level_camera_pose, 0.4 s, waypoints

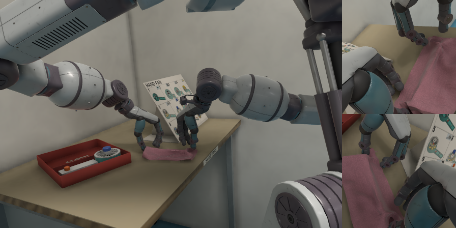R 42 312 918, 0 100 1, -46 -1 89, 32, tips 21 32 154, 30 84 155, 6 84 154. L -113 328 979, 0 100 1, -83 1 -55, 38, tips 21 -29 153, 30 -87 155, 6 -87 155. Base. Camera 358, -2 21 98, 100 8 0
R511578480500600501454499589032t500500500i500500500m500500500 L472582495500600501417501445038t500500500i500500500m500500500 B500500500

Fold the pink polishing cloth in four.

R516563488500600501454499589032 L475572493500600501417501445038 B501500500
